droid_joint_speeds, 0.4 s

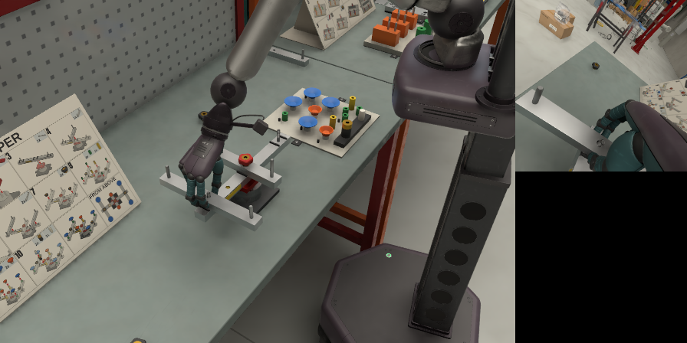R joints -17 65 30 84 9 11 -58, 479 425 108, -2 1 -100, 25 97 0, 25, tips 15 26 124, 24 66 126, 7 66 125, -10 43 56, -22 42 51. Torso joints 864. Base. Camera 81 1179 909, 27 -71 -65, -94 -35 0

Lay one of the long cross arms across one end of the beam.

[-0.01, -0.02, -0.01, -0.01, 0.00, 0.02, 0.01, 0.90, 0.000, 0.000, 0.000, 0.000, 0.000, 0.000, 0.000, 0.000, 0.000, 0.000, 0.000, 0.000, 0.000, 0.000, 0.000, 0.000, 0.000, 0.000, 0.000]
